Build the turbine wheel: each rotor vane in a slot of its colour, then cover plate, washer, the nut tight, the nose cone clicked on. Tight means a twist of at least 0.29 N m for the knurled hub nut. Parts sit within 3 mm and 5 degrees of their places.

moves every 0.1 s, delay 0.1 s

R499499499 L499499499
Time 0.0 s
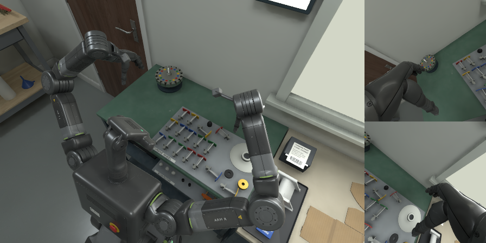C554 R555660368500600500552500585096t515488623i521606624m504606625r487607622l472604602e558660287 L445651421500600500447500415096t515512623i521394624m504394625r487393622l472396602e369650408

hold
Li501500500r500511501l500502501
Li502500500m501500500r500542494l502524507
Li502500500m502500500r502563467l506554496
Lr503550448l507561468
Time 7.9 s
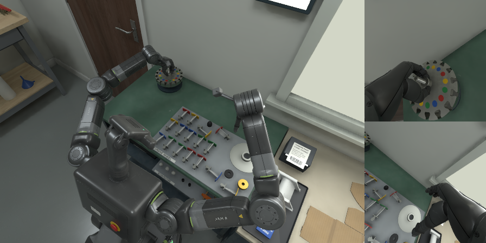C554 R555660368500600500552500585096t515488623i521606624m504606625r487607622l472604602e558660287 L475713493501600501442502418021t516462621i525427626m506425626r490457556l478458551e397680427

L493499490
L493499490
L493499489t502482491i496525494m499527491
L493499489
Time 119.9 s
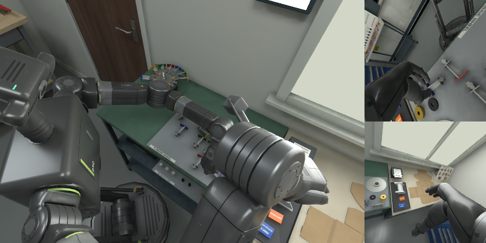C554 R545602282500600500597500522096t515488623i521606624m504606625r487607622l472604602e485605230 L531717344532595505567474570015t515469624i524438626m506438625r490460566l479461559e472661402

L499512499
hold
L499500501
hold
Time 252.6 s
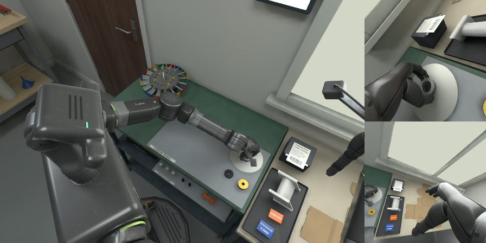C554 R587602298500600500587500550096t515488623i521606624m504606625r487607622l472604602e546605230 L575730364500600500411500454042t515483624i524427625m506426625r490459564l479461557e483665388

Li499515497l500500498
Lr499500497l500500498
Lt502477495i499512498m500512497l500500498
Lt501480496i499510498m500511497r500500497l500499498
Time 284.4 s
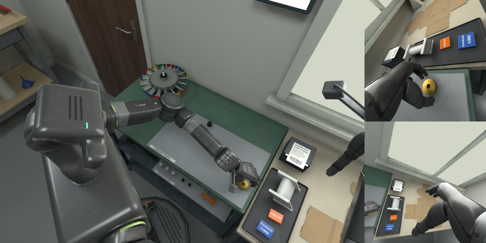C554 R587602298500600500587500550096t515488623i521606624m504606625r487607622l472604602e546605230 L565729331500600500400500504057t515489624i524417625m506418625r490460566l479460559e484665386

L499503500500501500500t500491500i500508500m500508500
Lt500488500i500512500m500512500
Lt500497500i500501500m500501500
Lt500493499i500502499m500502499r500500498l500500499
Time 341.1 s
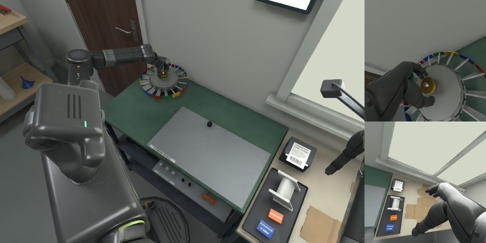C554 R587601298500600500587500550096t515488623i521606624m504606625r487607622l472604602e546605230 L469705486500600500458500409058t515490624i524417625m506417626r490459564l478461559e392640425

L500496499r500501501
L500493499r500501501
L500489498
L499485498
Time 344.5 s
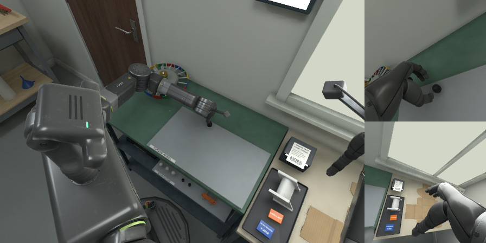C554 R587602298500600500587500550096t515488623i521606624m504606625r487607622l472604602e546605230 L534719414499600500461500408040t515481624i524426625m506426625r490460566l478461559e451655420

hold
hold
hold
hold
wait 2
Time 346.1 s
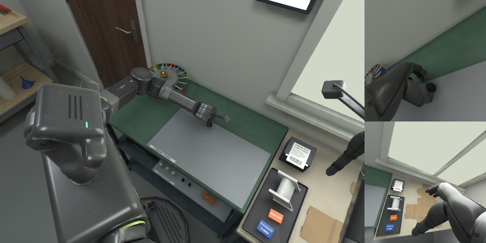C554 R587602298500600500587500550096t515488623i521606624m504606625r487607622l472604602e546605230 L534727414500600500462500408040t515481624i524426625m506426625r490460566l478461559e452660418

L499503500500501500500t500491500i500508500m500508500
Lt500488500i500512500m500512500
Lt500488500i500512500m500512500
L499499500500499500500t500497499i499502499m500501499
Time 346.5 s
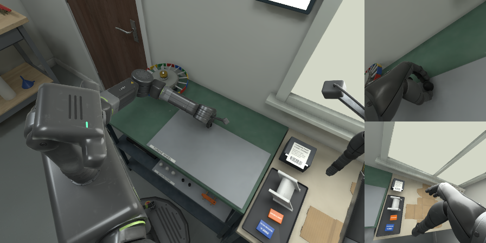C554 R587602298500600500587500550096t515488623i521606624m504606625r487607622l472604602e546605230 L534730414500600500461500408025t515474625i524433625m506433625r490460566l478461559e452661418

Lt501486495i498505497m500504497r500500498l501499499
Lt502474490i498510496m500509495r500500497l501499497
Lt503471488i498514495m500512494
Lt503473489i498515495r500500497l500500498
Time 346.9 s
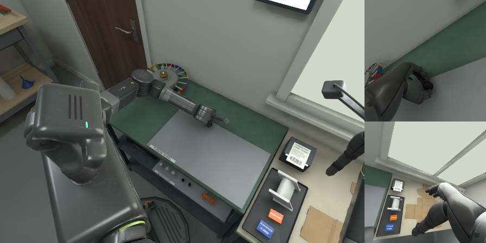C554 R587602298500600500587500550096t515488623i521606624m504606625r487607622l472604602e546605230 L534730414500600500462500408020t515470624i524435625m506435625r490460564l479460558e452661418

Lt503473490i497516495m499514495r500500497l500500498
Lm499514495l500500498
Lr500500497l501499498
hold
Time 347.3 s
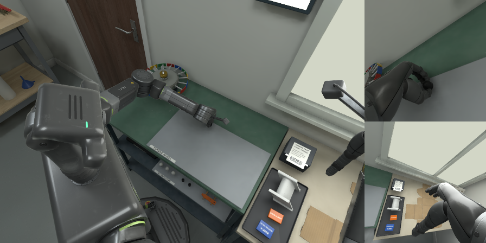C554 R587602298500600500587500550096t515488623i521606624m504606625r487607622l472604602e546605230 L534730414500600500462500408019t516470624i523435625m506436625r490460561l479460555e452661418

L499497500t503472489r500499497l500499498
L499491500
L499483500e500490503
L498471501t502472489r499499499l500499498e498484506
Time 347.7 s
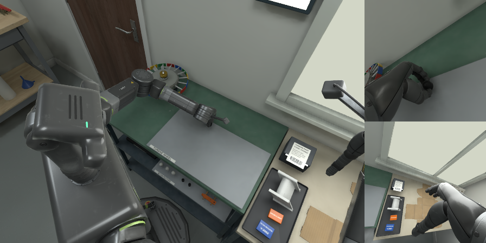C554 R587602298500600500587500550096t515488623i521606624m504606625r487607622l472604602e546605230 L534729414500600500462500408019t516470624i523435625m506436625r491459558l479459553e452661418

L495460505e493480509
L488453513e483478513
L479450523r500499499e473476516
L469452535e461476518
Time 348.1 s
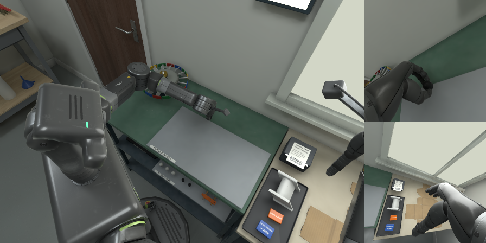C554 R587602298500600500587500550096t515488623i521606624m504606625r487607622l472604602e546605230 L532714416500600500462500408019t515470624i523435625m506436625r490458557l478458551e449653422

L461457544e452478517
L457467548e449482513
L457479548e447487509
L456489550
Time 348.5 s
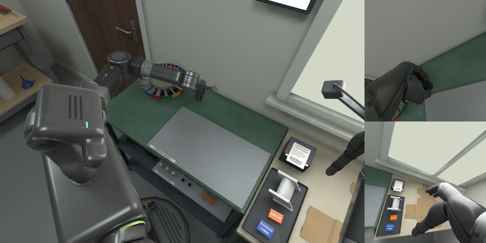C554 R587601298500600500587500550096t515488623i521606624m504606625r487607622l472604602e546605230 L517696433500600500462500408019t515470624i523435625m506436625r490458556l478458551e430643428

L456496549
L456498549
L456499549
L456499549
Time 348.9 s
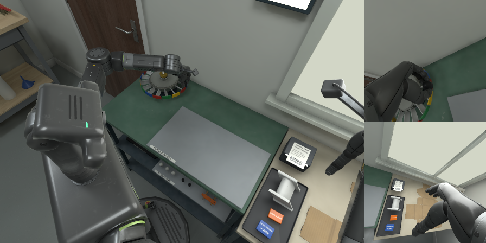C554 R587601298500600500587500550096t515488623i521606624m504606625r487607622l472604602e546605230 L498694454500600500461500408019t515470624i523435625m506436625r490458556l478458551e409641429

L456498549
L458499546
L461499543
L469499534
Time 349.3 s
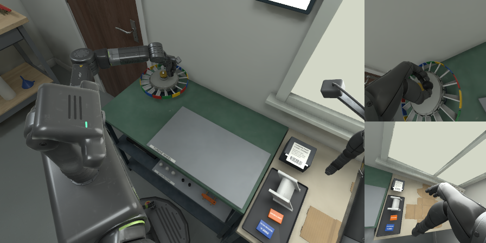C554 R587601298500600500587500550096t515488623i521606624m504606625r487607622l472604602e546605230 L480694475500600500462500408019t515470624i523435625m506436625r490458556l478458551e395640426

L478500524
L489504512
L496506504
L499504499
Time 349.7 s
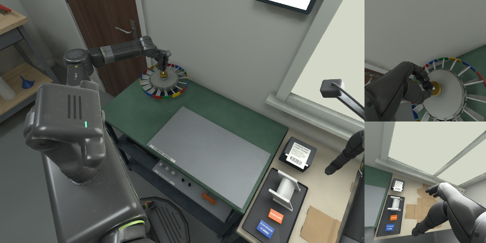C554 R587601298500600500587500550096t515488623i521606624m504606625r487607622l472604602e546605230 L470695486500600500462500408019t515470624i523435625m506436625r490458556l478458551e391640425

hold
hold
hold
hold
Lt501472489r500499500
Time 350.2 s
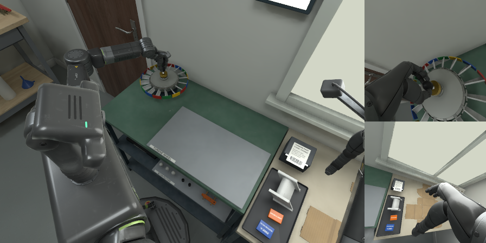C554 R587601298500600500587500550096t515488623i521606624m504606625r487607622l472604602e546605230 L469696486500600500462500408019t515470624i523435625m506436625r490458556l478458551e391640425

L501498498
hold
L501498498
hold
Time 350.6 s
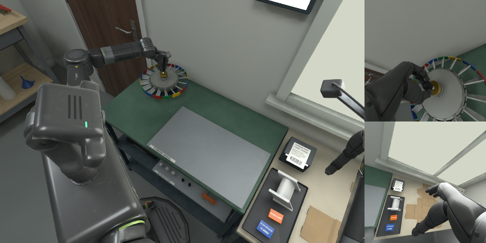C554 R587601298500600500587500550096t515488623i521606624m504606625r487607622l472604602e546605230 L470696486500600500462500408019t514470624i523435625m506436625r490457556l478458551e391640425

hold
L500499499
L500501499499500500500e501496501
L500503499497500500500
L501502500
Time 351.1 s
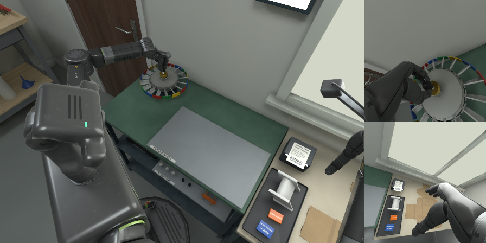C554 R587601298500600500587500550096t515488623i521606624m504606625r487607622l472604602e546605230 L470697486499600500462499408019t514470624i523435625m506436625r490457556l478458551e391639425

L501502499
L500501499
L499500498
L499501498
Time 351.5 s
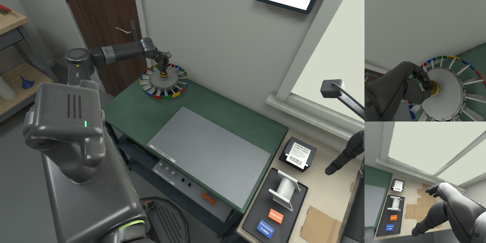C554 R587602298500600500587500550096t515488623i521606624m504606625r487607622l472604602e546605230 L470698486500600497462498408019t514470624i523435625m506436625r490457556l478458551e392639425

L500501498
L500501499
L500501499
L500502499
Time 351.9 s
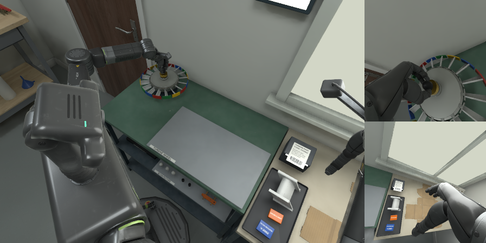C554 R587601298500600500587500550096t515488623i521606624m504606625r487607622l472604602e546605230 L470699486500600497462498408019t514470624i523435625m506436625r490457556l478458551e392639425

L500502499
hold
hold
hold
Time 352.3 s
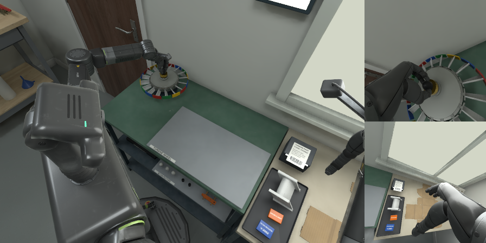C554 R587601298500600500587500550096t515488623i521606624m504606625r487607622l472604602e546605230 L470700486500600497462498408019t514470624i523435625m506436625r490457556l478458551e392640425

L500500499
L500502499
L500504499
L500505499
L500507499
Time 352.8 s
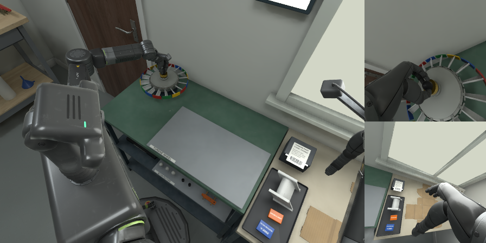C554 R587601298500600500587500550096t515488623i521606624m504606625r487607622l472604602e546605230 L470701486500600498462498408019t514470624i523436625m506436625r490457556l478458551e392640425

L500508499
L500509499
L500510499t504472489i499514495
L500511499
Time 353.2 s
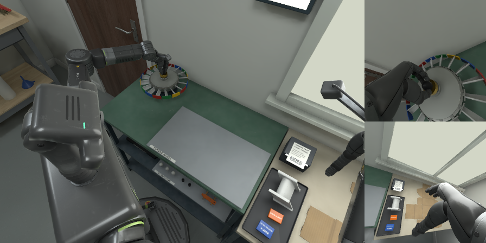C554 R587601298500600500587500550096t515488623i521606624m504606625r487607622l472604602e546605230 L470701486501600498462499408019t514470624i523436625m505436624r490457556l478458551e392640425

hold
L500510499
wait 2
L500506499
L500503499
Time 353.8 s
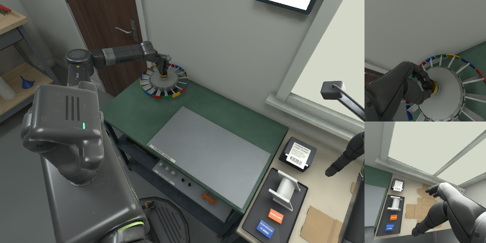C554 R587601298500600500587500550096t515488623i521606624m504606625r487607622l472604602e546605230 L470701486501600499462499408018t514470624i525437624m505437624r490457556l478458551e392640426

L500500499
L500498499t505471489m500512496
L500497499
L501496499
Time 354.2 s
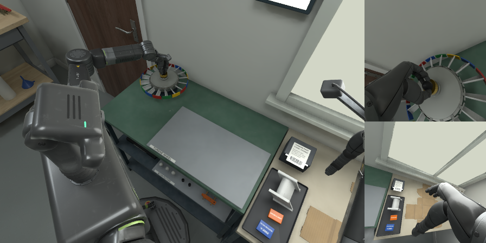C554 R587601298500600500587500550096t515488623i521606624m504606625r487607622l472604602e546605230 L470701486500600498462498408019t514470624i525437624m506436624r490457556l478458551e392640425

L501496499
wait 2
L501497498t502485496i498507499m500506498
L501498498500501500500t500499500i500501500m500501500
Lt500501500i500499500m500499500
L500499498500500500500t500501500i500498500m500498500
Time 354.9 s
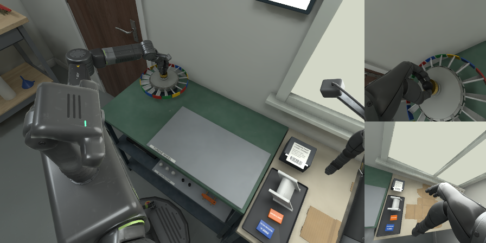C554 R587601298500600500587500550096t515488623i521606624m504606625r487607622l472604602e546605230 L470701486500600498461498408021t514472624i524436625m506436625r490457556l478458551e392640425

Lt500501500m500498500
L500498499t500499499i500500499m500501499
L499491499t501505500i500495500m500495500r500501501l500501501
L499483498t501511500i500488500m500487500r500500503
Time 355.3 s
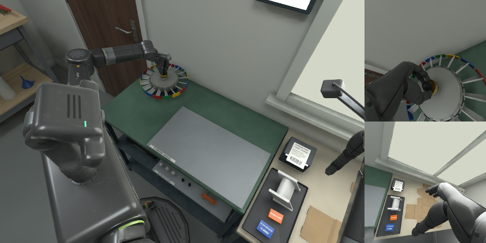C554 R587601298500600500587500550096t515488623i521606624m504606625r487607622l472604602e546605230 L470701486500600498461498408024t514473624i525435625m506434625r490457556l478458551e392640425

L498471494t501513500i499487501m501485500r500501504l501502505
L495461489t500508500m501492500r500503505l500501504
L491454479r500502506l501501506
L489452471r500501505
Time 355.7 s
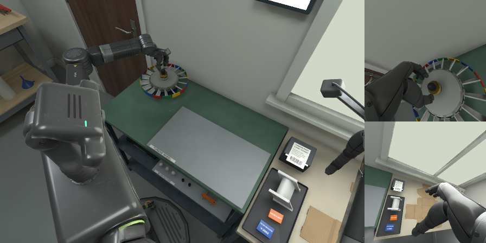C554 R587601298500600500587500550096t515488623i521606624m504606625r487607622l472604602e546605230 L469690484500600498461498408049t515485624i524422625m506420625r490459560l479460555e390638425

L491456475l501501503
L494463484r500500502
L497474492l500500501
L499485497
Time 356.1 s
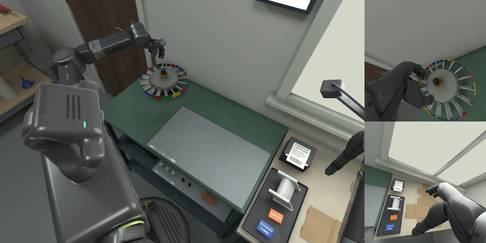C554 R587601298500600500587500550096t515488623i521606624m504606625r487607622l472604602e546605230 L466672475500600498461498408050t515486624i524421626m507420625r490460566l479461559e384636422

hold
hold
hold
hold
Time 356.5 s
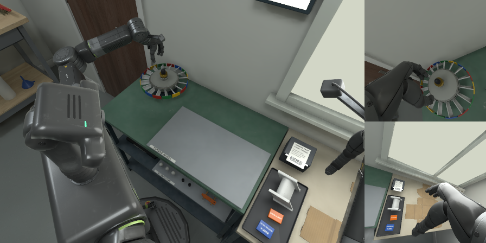C554 R587601298500600500587500550096t515488623i521606624m504606625r487607622l472604602e546605230 L465668474500600498461498408050t515486624i524421626m507420625r490460566l479461559e384636422

hold
hold
hold
hold
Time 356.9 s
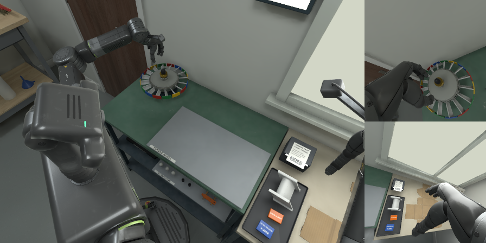C554 R587601298500600500587500550096t515488623i521606624m504606625r487607622l472604602e546605230 L465668474500600498461498408050t515486624i524421626m507420625r490460566l479461559e384636422

L500498499
hold
hold
hold
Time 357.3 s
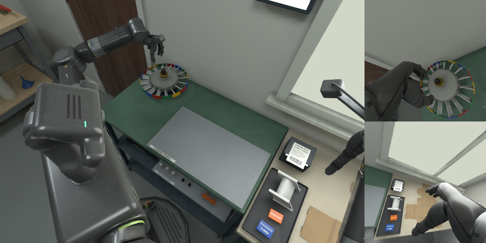C554 R587601298500600500587500550096t515488623i521606624m504606625r487607622l472604602e546605230 L465668474500600498461498408050t515486624i524421626m507420625r490460566l479461559e384636422

done
